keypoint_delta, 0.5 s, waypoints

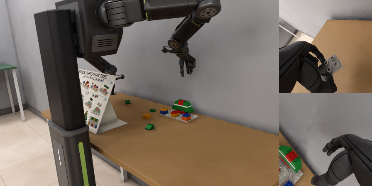R 215 263 1330, 1 100 0, 60 0 80, 57, tips 13 4 104, 20 73 105, 6 74 106, -8 34 56, -18 33 50. L -222 454 1754, 0 100 0, 28 0 -96, 17, tips 14 -19 91, 15 -58 91, 5 -38 53, -9 -35 47, -18 -35 42. Base. Camera 506, -2 25 97, 100 8 0

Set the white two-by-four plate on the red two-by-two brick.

R414515455547499482454499522t500500500i500500500m500500500r500500499l500500500 L532410449490499515512499488t500490496i501512495m500500501r501501501l500500500 B500500500
